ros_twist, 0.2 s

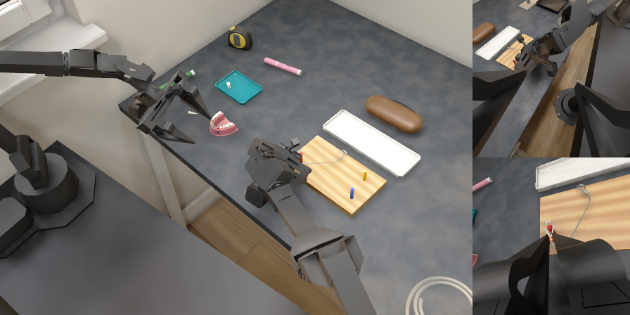R 483 68 64, 71 8 -70, 2 -100 -10, 5. L 310 185 257, 22 -73 -65, -97 -19 -12, 66. Camera -187 -449 1100, 44 47 -77, 63 -77 -11

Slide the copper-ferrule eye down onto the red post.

right_twist: {linear: {x: 0.000, y: 0.000, z: 0.000}, angular: {x: 0.00, y: 0.00, z: 0.00}}
right_gripper: {position: 0.001}
left_twist: {linear: {x: 0.000, y: 0.000, z: 0.000}, angular: {x: 0.00, y: 0.00, z: 0.00}}
left_gripper: {position: 0.066}
